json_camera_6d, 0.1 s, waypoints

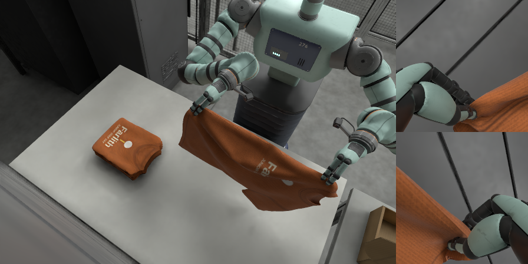R -6 -60 785, -68 61 41, -38 18 -91, 0, tips 13 31 105, 18 40 105, 4 40 105. L 327 116 681, -50 80 32, 47 -6 88, 0, tips 12 -30 105, 18 -42 105, 2 -44 107. Base. Camera 1028, 2 -53 -85
{"right": {"position": [-0.006, -0.060, 0.785], "rotation": [0.629, 0.769, -0.116, -0.383, 0.177, -0.907], "gripper": 0.000, "thumb": [0.013, 0.031, 0.105], "index": [0.018, 0.040, 0.105], "middle": [0.004, 0.040, 0.105]}, "left": {"position": [0.327, 0.116, 0.681], "rotation": [-0.722, -0.596, 0.352, 0.475, -0.057, 0.878], "gripper": 0.000, "thumb": [0.012, -0.030, 0.105], "index": [0.018, -0.042, 0.105], "middle": [0.002, -0.044, 0.107]}, "base": [0.000, 0.000, 0.000]}

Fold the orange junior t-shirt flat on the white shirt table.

{"right": {"position": [-0.017, -0.042, 0.796], "rotation": [0.627, 0.768, -0.126, -0.388, 0.168, -0.906], "gripper": 0.001, "thumb": [0.019, 0.069, 0.081], "index": [0.013, 0.014, 0.088], "middle": [0.005, 0.027, 0.097]}, "left": {"position": [0.326, 0.132, 0.688], "rotation": [-0.726, -0.592, 0.350, 0.471, -0.058, 0.880], "gripper": 0.000, "thumb": [0.018, -0.072, 0.080], "index": [0.015, -0.015, 0.088], "middle": [0.005, -0.027, 0.096]}, "base": [0.000, 0.000, 0.000]}
